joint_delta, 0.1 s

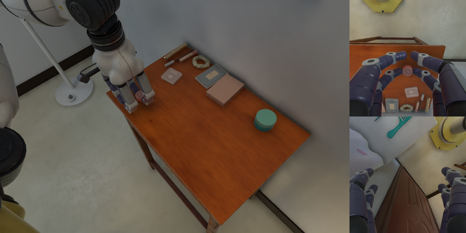R joints 33 135 -15 121 -45 89 102, 345 -647 208, 0 0 -100, 0 100 0, 202, tips 29 -117 235, 29 116 235, -29 116 235, -29 -116 235. L joints 53 115 -31 138 -63 92 157, 313 603 53, 0 0 -100, -58 82 0, 8, tips 30 19 231, 29 -15 230, -29 -28 234, -29 28 234. Torso joints 363. Camera 474 119 652, -4 55 -84, 99 -8 -9

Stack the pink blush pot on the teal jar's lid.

L463461545486491517528499t500500500i500501500m500514495r500486495
